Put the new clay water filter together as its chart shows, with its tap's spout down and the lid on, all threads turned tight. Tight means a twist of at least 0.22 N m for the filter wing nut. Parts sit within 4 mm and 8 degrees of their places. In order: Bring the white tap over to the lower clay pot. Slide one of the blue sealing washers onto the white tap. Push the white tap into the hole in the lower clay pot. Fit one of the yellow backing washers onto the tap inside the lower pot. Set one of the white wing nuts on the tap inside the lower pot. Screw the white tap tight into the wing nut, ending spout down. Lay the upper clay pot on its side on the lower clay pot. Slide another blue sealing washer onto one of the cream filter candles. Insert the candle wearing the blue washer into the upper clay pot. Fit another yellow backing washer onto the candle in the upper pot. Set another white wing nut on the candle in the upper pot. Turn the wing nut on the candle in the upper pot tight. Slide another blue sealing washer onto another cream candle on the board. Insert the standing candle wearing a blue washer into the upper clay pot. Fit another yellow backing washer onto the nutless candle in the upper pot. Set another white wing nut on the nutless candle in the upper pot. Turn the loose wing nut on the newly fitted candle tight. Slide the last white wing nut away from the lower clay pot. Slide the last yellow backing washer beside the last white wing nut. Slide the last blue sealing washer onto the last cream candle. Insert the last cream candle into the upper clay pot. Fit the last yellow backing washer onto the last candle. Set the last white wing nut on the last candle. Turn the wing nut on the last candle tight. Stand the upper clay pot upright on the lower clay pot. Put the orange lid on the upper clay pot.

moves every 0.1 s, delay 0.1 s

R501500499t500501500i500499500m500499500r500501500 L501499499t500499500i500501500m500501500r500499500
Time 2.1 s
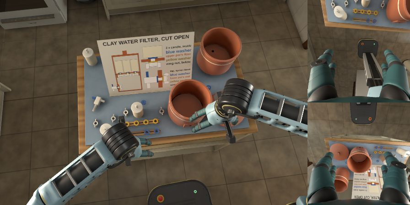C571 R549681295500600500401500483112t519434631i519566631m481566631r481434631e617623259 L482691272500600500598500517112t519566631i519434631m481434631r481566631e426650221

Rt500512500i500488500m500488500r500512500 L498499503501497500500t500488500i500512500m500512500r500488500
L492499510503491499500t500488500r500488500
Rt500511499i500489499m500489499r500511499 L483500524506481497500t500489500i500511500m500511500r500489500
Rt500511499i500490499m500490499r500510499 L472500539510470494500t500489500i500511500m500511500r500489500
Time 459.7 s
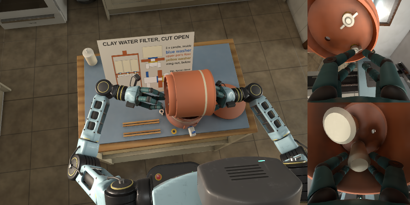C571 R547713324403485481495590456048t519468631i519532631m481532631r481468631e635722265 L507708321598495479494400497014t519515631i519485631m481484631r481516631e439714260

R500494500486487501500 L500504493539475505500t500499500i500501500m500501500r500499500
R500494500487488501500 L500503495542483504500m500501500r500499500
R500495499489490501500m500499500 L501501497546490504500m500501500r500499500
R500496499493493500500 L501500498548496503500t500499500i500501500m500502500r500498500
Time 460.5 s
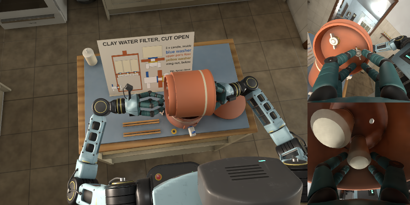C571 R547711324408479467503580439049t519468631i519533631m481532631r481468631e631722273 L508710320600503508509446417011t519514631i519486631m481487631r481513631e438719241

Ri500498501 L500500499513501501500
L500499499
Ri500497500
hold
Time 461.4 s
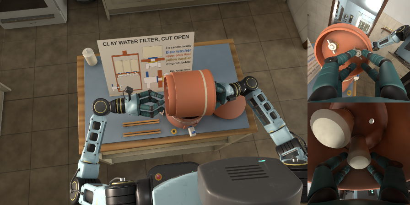C571 R547711324408479467504580440050t519468631i519533631m481529631r481471631e631721273 L508709320600503508508459409011t519513631i519486631m481487631r481513631e440721241

Rm500494499r500505500
Rm500494500r500505500
Rm500494500r500505500
Rm500495500r500505500
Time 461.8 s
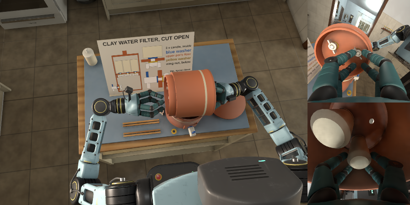C571 R547711324408479467504580440050t519468631i519533632m481523631r481476631e631722273 L508709320600503508508459409011t519513631i519486631m481487631r481513631e440721241

Rm500495500r500505500
Rm500495500r500505500
Rm500495500r500505500
Rm500495500r500505500
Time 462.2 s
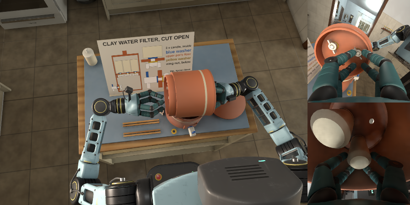C571 R547711324408479467504580440050t519468631i519534632m481517631r481482631e631722273 L508709320600503508508459409011t519513631i519486631m481487631r481513631e440721241

Rm500495500r500505500
Rm500495500r500505500
Rm500495500r500505500
Rm500494500r500505500
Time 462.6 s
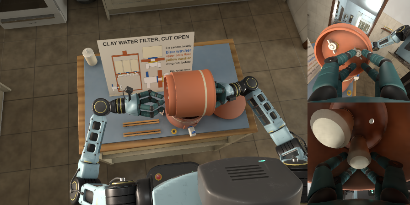C571 R547711324408479467504580440050t519468631i519533632m481511631r481488631e631722273 L508709320600503508508459409011t519513631i519486631m481487631r481513631e440721241

Rm500494499r500505500
Rr500505500
Rt500506499i500489498m500491496r500508496
Rt500516497i500475493m500479488r500520488
Rt500525493i500463486m500468477r500530478
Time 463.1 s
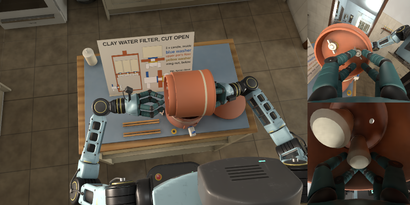C571 R547711324408479467503580440048t519468631i519532631m481507631r481493631e631722273 L508709320600503508508459409011t519513631i519486631m481487631r481513631e440721241

Rt500518496i500472492m500476485r500522486
Ri500474492r500521487
Rm500477486
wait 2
Rt500512498i500481496m500483491r500515492 L503500500493499500500
Rt500503499i500494499m500495498r500505498 L505499501486499499500
Rt500499500i500501500m500501500r500499500 L505499501481499499500
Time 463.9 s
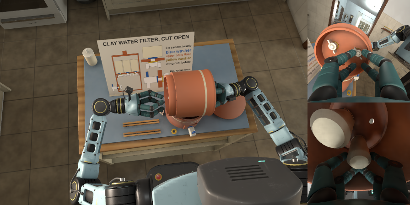C571 R547711324408479468503580440045t519470631i519531631m481506630r481495630e631722273 L508709320600503508508458410011t519513631i519486631m481487631r481513631e440721241

Rt500497500i500503500m500503500r500497500 L503499500479499498500
R500501501t500495500i500505500m500506500r500494500 L501499499478499498500
R500502502t500490500i500509500m500522500r500478500 L500500499477499498500
R499503503t500495501m500529499r500476501 L500500499477500498500
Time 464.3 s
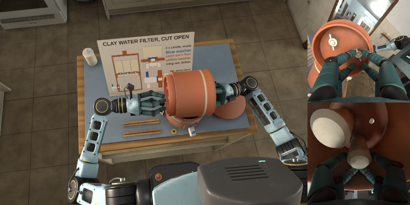C571 R547711324408479467503580440053t519466631i519535631m481509631r481492630e631722273 L509709321600503508508439421011t519513631i519486631m481487631r481513631e438720242

R499503504t500501501i500503500m500528498 L500500499479500498500
Rt500507500i500497500r500490500 L500500499485500499500
Ri500493500m500502500
Ri500493500m500495501
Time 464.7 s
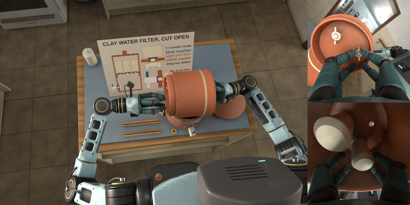C571 R547712325408479467503580439060t519464631i519540631m481539630r481469631e630722274 L509710321600503508507422438011t519513631i519486631m481487631r481513631e436718242

hold
Rm500496501
Ri500498500
Rt500505500i500500499m500495500r500505500
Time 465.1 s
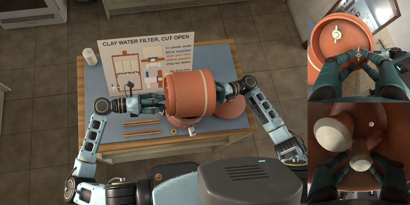C571 R547712325408479467504580440052t519467631i519535631m481534631r481467631e630722274 L509710321600503508507420440011t519513631i519486631m481487631r481513631e436718242

Ri500501500m500495500
Rt500505500i500501500m500495500r500505500
Rt500505500m500495500r500505500
R501500499t500505500m500495500r500505500
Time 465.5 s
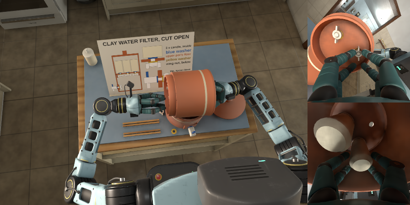C571 R547712325408479467503580440047t519472631i519536631m481529631r481472631e630722274 L509709321600503508507421440011t519513631i519486631m481487631r481513631e436718242

Rt500505500m500495500r500505500
Rt500499500m500500499r500505500
Rr500505500
Rr500505500
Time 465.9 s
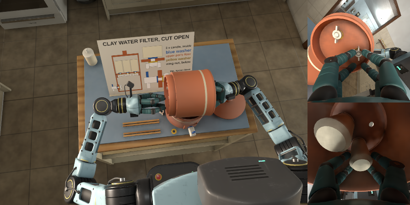C571 R547712325408479467503580440046t519474631i519536631m481528631r481478631e630722274 L509710321600503508507421440011t519513631i519486631m481487631r481513631e436718242

Rr500505500
Rr500505500
Rm500501500r500503500
Rt500507498i500488498m500489498r500511496
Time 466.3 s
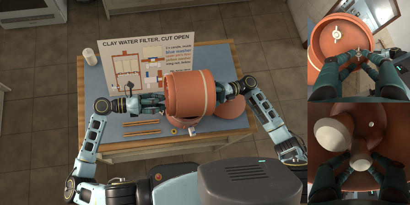C571 R547712325408479467503580440046t519473631i519536631m481529631r481482632e630722274 L509710321600503508507421440011t519513631i519486631m481487631r481513631e436718242

Rt500513496i500480496m500481495r500518492
Rt500517494i500472493m500473491r500525487
hold
Rm500476492
hold
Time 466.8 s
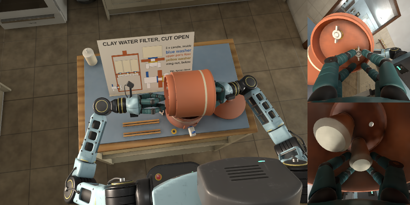C571 R547712325408479467504580440040t519477630i519533631m481525630r481484630e630722274 L509710320600503508507421440011t519513631i519486631m481487631r481513631e436718242

R501499499500500501500m500477492
R501499498
R501498497
R501498497
R501498497
R501498497t499516495i500472492m500475491r500525488
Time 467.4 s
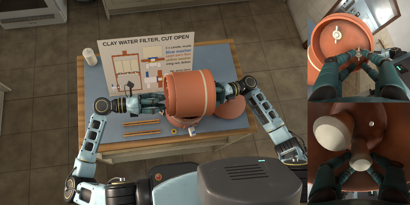C571 R547712325408479468503580439040t520477630i519533631m481525630r481485630e631722273 L509710321600503508507420440011t519513631i519486631m481487631r481513631e436718242

Rt499518494i500468490m500472489r500528485
Rt499520492i500465487m500469486r500531482
Rt499522492i500463486m500467485r500532481
hold
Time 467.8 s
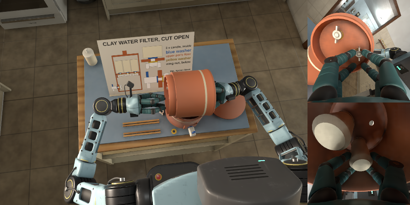C571 R547712325408479468503580439039t520477629i519533631m481524630r481485630e631722273 L509710321600503508507421440011t519513631i519486631m481487631r481513631e436718242

Rt499521492 L501499499
L503499499499500500500
L505499499
L509499499498500500500
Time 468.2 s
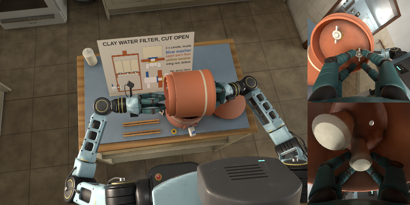C571 R547712325408479468503580439039t520477630i519532631m481524630r481486630e631722273 L509709321600503508507420440011t519513631i519486631m481487631r481513631e436718242

L512498500
L514499500
L515499500
L513499500
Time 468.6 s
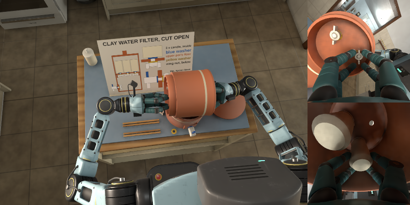C571 R547712325408479468503580439039t520477630i519532631m481524630r481486630e631722273 L512709321600503508507419441011t519513631i519486631m481487631r481513631e437718243

L510499499
L506499499
hold
Ri501463486r501531482
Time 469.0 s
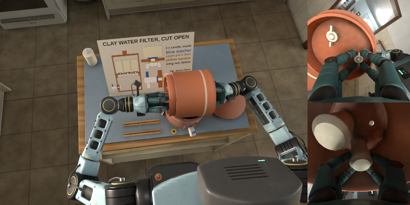C571 R547712325408479468503580439039t520477630i519532631m481524630r481486630e631722273 L515709321600503508507419441011t519513631i519486631m481487631r481512631e438719244

hold
Lr500502501
hold
Lt500495500i500505500m500505500r500496501
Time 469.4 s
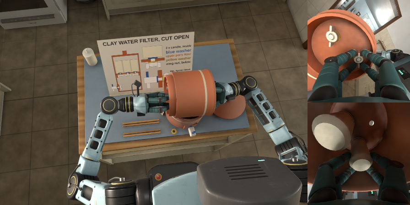C571 R547712325408479468503580439039t520477630i519532631m481524630r481486630e631722273 L515709321600503508507419441011t519513631i519486631m481487631r481512631e438719244

Rt499516495i501471491m501475490r501523488
Rt499515496i501472492m501476491r501523489 Lt500495500i500505500m500505500r500495500
Rt499518494i501468489m501472488r501526486 L501500499t500495500i500505500m500505500r500494500
Rt499520493i501465487m501469486r501529483 L501500499504500501500t500499499i500502499m500502499r500497499
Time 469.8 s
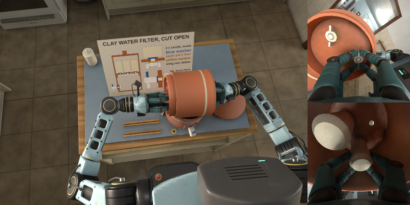C571 R547712325408479468503580439040t520477630i519533631m481524630r481485630e631722273 L515709321600503508507419441002t519509631i519491631m481491631r481508632e438719244

Rt499522492i501463486m501468485r501531482 L501500499511500501500t500491495i500515493m500514493r500485492
Ri501463486m501468485r501531482 L501500499519500502500t500483490i500527484m500526484r500473483
Ri501464486m501468485r501531482 L501500499523501502500t500478487i500533476m500533477r500466475
L500500499525501502500m500532478
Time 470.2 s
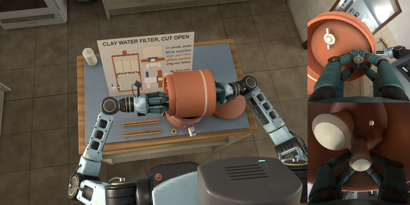C571 R547712325408479468503580440039t520477630i519532630m481524630r481485630e631722273 L516709321600503508508427432000t519507630i519493631m481493630r481507631e439720244

L500499499526501502500i500532477
L500499499526501502500
L500499499526501502500
L500499499526500502500
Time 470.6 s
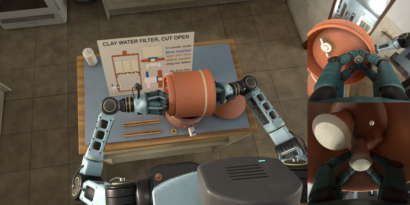C571 R547711325408479468503580440039t520477630i519532630m481524630r481485630e631722273 L516709321600504508509450414000t519507630i519493630m481493630r481507631e441721244

L500499499526500502500
L500499499526500502500
L500499499525501502500
Rt498521492i501464486m501468484r501531482 L500499499525501501500
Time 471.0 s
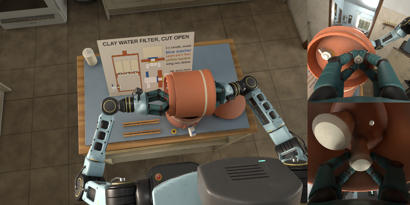C571 R547711325408479468503580440039t520477630i519532630m481524630r481485630e631722273 L516709321600504508509476403000t519507630i519493631m481493630r481507631e443723244

Ri501464486m501468484r501531482 L500499499525501501500
Ri501464486m501468484r501531482 L500499498526501501500
Ri501464487m501468485r501531482 L500499498526501502500
Ri501464487m501468485r501531482 L500499498526501502500
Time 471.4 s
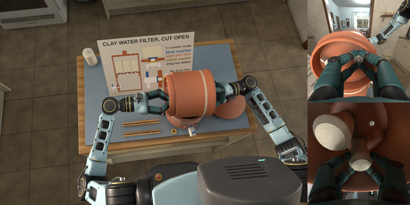C571 R547711325408479468503580440039t519477630i519532630m481524630r481485630e631722273 L516709321600504508508504400000t519506630i519493631m481493630r481507631e445724244

Ri501464487m501468485r501531482 L500499498526501502500
Ri501464486m501468484r501531482 L500499498526501501500
Ri501464486m501468484r501531482 L500499498526501501500
Ri501464486m501468484r501531482 L500499498526501501500
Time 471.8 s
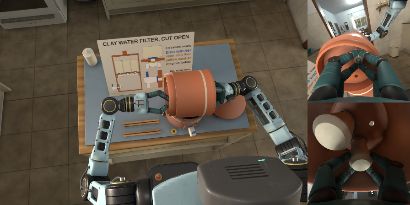C571 R547711325408479468503580440039t519477630i519532630m481524630r481485631e631722273 L516709321600504508506532405000t519506630i519493631m481493630r481506631e447726244

Ri501464486m501468484r501531482 L500499498526501501500
Ri501464486m501468484r501531482 L500499499526501501500
Ri501464486m501468484r501531482 L500499499526501501500
Ri501464486m501468484r501531482 L500499499526501501500
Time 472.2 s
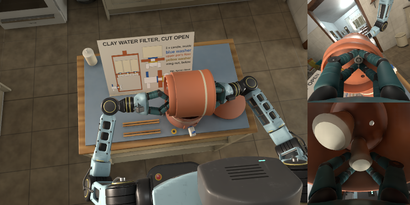C571 R547711324408479468503580440039t519476630i519532630m481524630r481485631e631722273 L516709321600504508504558418000t519506630i519493631m481493630r481506631e450727243

Ri501464486m501468484r501531482 L500499499526501502500
Ri501464486m501468484r501531482 L499499499525501502500
Ri501464486m501468484r501531482 L499499499525501502500
Ri501464486m501468484r501531482 L500499499525501501500t500481488m500531478
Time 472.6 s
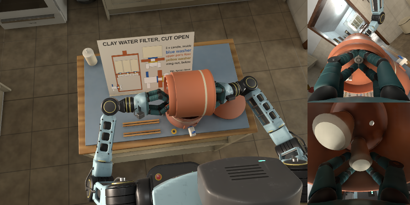C571 R547711325408479468503580440039t519476630i519532630m481524630r481485631e631722273 L516710321600504509502578438000t519506630i519493631m481493630r481506631e452728243

Ri501464486m501468484r501531482 L500499499526501501500
Ri501464486m501468484r501531482 L500498499526501502500
Ri501464486m501468484r501531482 L499498499526502502500
Ri501464486m501468484r501531482 L499498499526502502500
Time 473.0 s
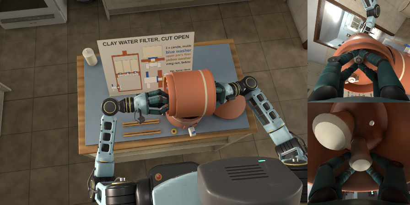C571 R547711325408479468503580440039t519476630i519532630m481524630r481485631e631722273 L516710321600504509500593462000t519506629i519493631m481493630r481507631e454729243

Ri501464486m501468484r501531482 L499498499526501502500
Ri501464486m501468484r501531482 L500498498526501502500
Ri501464486m501468484r501531482 L500498498526501502500
Ri501464486m501468484r501531482 L499498498526501502500
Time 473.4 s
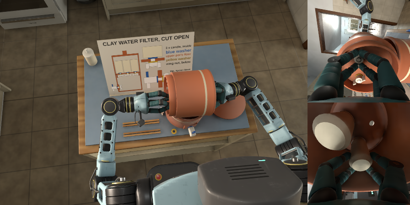C571 R547711325408479468503580439039t519476630i519532630m481524630r481485631e631722273 L516710321600504508497599490000t519506629i519493631m481493630r481507631e455730243

Ri501464486m501468484r501531482 L499498499526501502500
Ri501464486m501468484r501531482 L499498499526501502500
Ri501464486m501468484r501531482 L499498499526501502500
Ri501464486m501468484r501531482 L499498499526501502500t499481490i500533476
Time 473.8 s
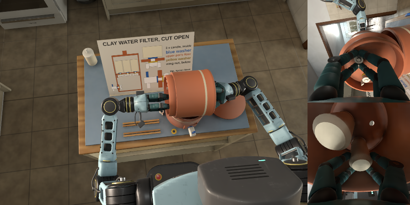C571 R547711325408479468503580440039t519476630i519532630m481524630r481485631e631722273 L516710321600504508495598518000t519506629i519493631m481493630r481507631e457730243

Ri501464486m501468484r501531482 L499498499526500502500
Ri501464486m501468484r501531482 L499498499521500501500
Ri501464486m501468484r501531482 L499498499514500501500
Ri501464486m501468484r501531482
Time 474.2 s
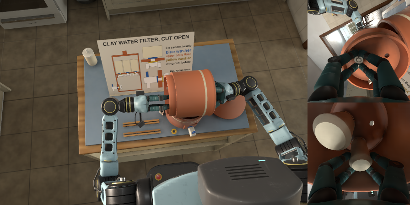C571 R547711325408479468503580440039t519476630i519532630m481524630r481485631e631722273 L516710321600504508493590543000t519506630i519493631m481493630r481507631e459731244

Ri502464486m501468484r501531482
Ri502464487m501468485r501531482
Ri502464487m501468485r501531482
Ri502464486m501468484r501531482 L499498499501499499500
Ri502464486m501468484r501531482 L499498499506500500500
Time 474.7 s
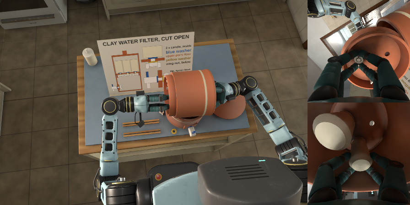C571 R547711325408479468503580440039t519476630i519532630m481524630r481485631e631722273 L516710321600504508493588546000t519506630i519493631m481493630r481507631e459731244

Ri502464486m501468484r501531482 L499498498511500500500
Ri502465486m501468484r501531482 L499498499515500501500
Ri502465486m501468484r501531482 L499498499517500501500
Ri502465487m502468485r501531483 L499497499518500501500
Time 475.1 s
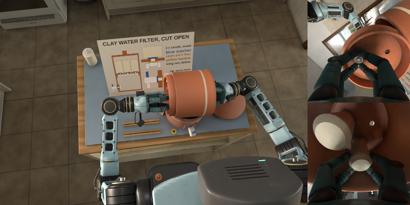C571 R547711325408479468503580440039t519476630i519532630m481523630r481485631e631722273 L516710321600504508492583556000t519506630i519493631m481493630r481507631e459731244

Ri502465487m502468484r501531482 L499497499518500501500
Ri502465487m502468485r501531482 L499497498518500501500
Ri502465487m502468485r501532482 L499498498519500500500
Ri502465487m502468485r501532482 L499498498519500500500
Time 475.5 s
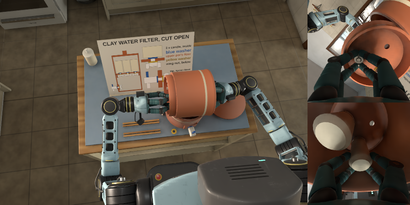C571 R547711325408479468503580440039t519476630i519531630m481523630r481485631e631722273 L516710321600505508491570571000t519506630i519493631m481493630r481507631e460731244

Ri502465487m502468485r502531482 L499498499519500500500
Ri502465487m502469485r502532482 L499497499518500501500
Ri502465487m502469485r502532482 L499497499518500501500
Ri502465487m502469485r502532482 L499497498518500501500
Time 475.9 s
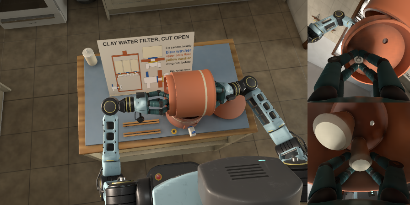C571 R547711325408479468503580440039t519476630i519531630m481523630r481485631e631722273 L516710321600504508491554584000t519506629i519493631m481493630r481507631e461732244

Ri502465487m502469485r502532482 L499497498518500500500
Ri502465487m502469484r502532481 L499497498519500500500t500482490r500466475
Ri502465487m502469485r502532482 L499497498519500500500
Ri502465487m502469485r502531482 L499497498519501500500
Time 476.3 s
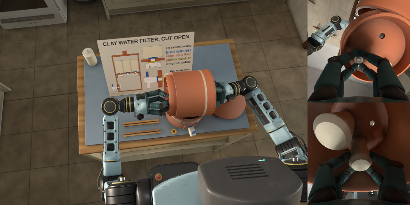C571 R547711325408479468503580440039t519476630i519531630m481523630r481485631e631722273 L516710321600505508491536593000t519506629i519493631m481493630r481507631e462732244

Ri502465487m502469485r502531482 L499498498518501500500
Ri502465487m502469485r502532482 L499498498518501500500
Ri502465487m502469485r502532482 L499497498517500500500
Ri502465487m502469485r502532482 L499497498513500500500
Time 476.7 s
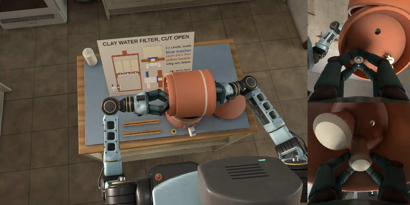C571 R547711325408479468503580440039t519476630i519531630m481523630r481485631e631722273 L516710321600505508492517598000t519506629i519493630m481493630r481507631e463732244

Ri502465487m502469485r502532482
Rt499522493i502465487m502469485r502532482
Ri502465487m502469484r502532481
Ri502465487m502469484r502532481
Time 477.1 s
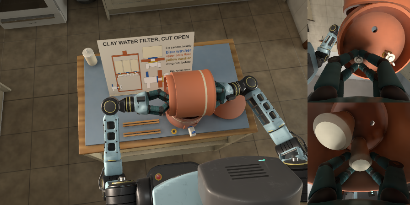C571 R547711325408479468503580440039t519476630i519531630m481523630r481484631e631722273 L516710321600505508492509599000t519506629i519493631m481493630r481507631e463732244

Rt499522492i502465487m502469484r502532481
Ri502466487m502469485r502532481 L500499498500500500500
Ri502466487m502469485r502532481
Ri502466487m502469485r502532481
Ri502466487m502469485r502532481
Ri502466487m502469485r502532481 L500499499500500500500
